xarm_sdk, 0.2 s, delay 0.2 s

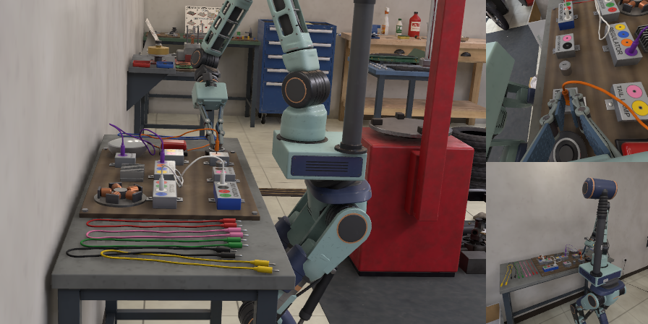R 282 -8 80, -11 68 -73, 98 17 1, 11. Base. Camera 440 2002 548, -12 -96 -25, -99 11 5
arm.set_servo_cartesian([281.5, -8.2, 80.3, 179.0, -43.1, 100.7])
arm.set_gripper_position(66)
base.move(0.0, 0.0, 0.0)

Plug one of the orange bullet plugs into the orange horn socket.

arm.set_servo_cartesian([281.7, -8.2, 68.4, 179.1, -42.7, 100.5])
arm.set_gripper_position(0)
base.move(-0.1, -0.1, 0.0)
